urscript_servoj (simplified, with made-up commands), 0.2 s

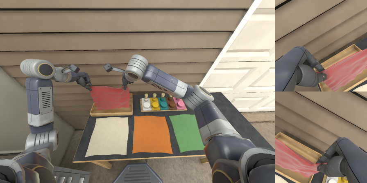R joints 10 78 -64 93 46 -91 71, 517 65 297, -1 25 -97, 100 5 0, 0, tips 9 42 125, 17 49 125, 6 45 63, -10 43 56, -22 42 51. L joints 44 56 -31 100 52 -104 16, 519 263 296, -2 -24 -97, -100 8 0, 0, tips 14 -40 125, 17 -51 125, 6 -45 63, -10 -43 56, -22 -42 51. Torso joints 609. Base. Camera 115 1 672, 70 -3 -72, -4 -100 0
right: servoj([0.1671, 1.3658, -1.1139, 1.6177, 0.8088, -1.5944, 1.2459])
right: rq_move(255)
right: set_thumb([0.009, 0.042, 0.125])
right: set_index([0.017, 0.049, 0.125])
right: set_middle([0.006, 0.045, 0.063])
right: set_ring([-0.010, 0.043, 0.056])
right: set_little([-0.022, 0.042, 0.051])
left: servoj([0.7762, 0.9830, -0.5449, 1.7398, 0.8990, -1.8090, 0.2835])
left: rq_move(255)
left: set_thumb([0.014, -0.040, 0.125])
left: set_index([0.017, -0.051, 0.125])
left: set_middle([0.006, -0.045, 0.063])
left: set_ring([-0.010, -0.043, 0.056])
left: set_little([-0.022, -0.042, 0.051])
set_torso([0.609])
set_base([0.000, 0.000, 0.0000])

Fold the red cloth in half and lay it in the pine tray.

right: servoj([0.1711, 1.3648, -1.1128, 1.6214, 0.8097, -1.5947, 1.2451])
right: set_thumb([0.016, 0.056, 0.120])
right: set_index([0.019, 0.037, 0.120])
right: set_little([-0.021, 0.041, 0.051])
left: servoj([0.7742, 0.9840, -0.5460, 1.7422, 0.8980, -1.8104, 0.2868])
left: set_thumb([0.016, -0.054, 0.120])
left: set_index([0.019, -0.038, 0.121])
left: set_middle([0.006, -0.045, 0.062])
left: set_ring([-0.011, -0.042, 0.056])
left: set_little([-0.021, -0.042, 0.051])
set_base([0.002, 0.015, -0.0005])
